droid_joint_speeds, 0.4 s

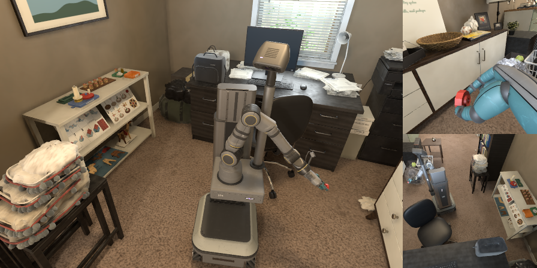R joints -70 9 16 131 62 -32 20, 160 468 758, -13 75 -64, 99 17 0, 15, tips 12 20 104, 13 58 105, 5 38 52. Torso joints 311. Base. Camera 1087 -14 1644, -82 -12 -56, -14 99 0

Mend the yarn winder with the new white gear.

[-0.01, 0.00, -0.01, 0.00, 0.00, 0.00, 0.00, 1.00, 0.000, 0.000, 0.000, 0.000, 0.000, 0.000, 0.000, 0.000, 0.000, 0.088, 0.000, 0.000, 0.000]
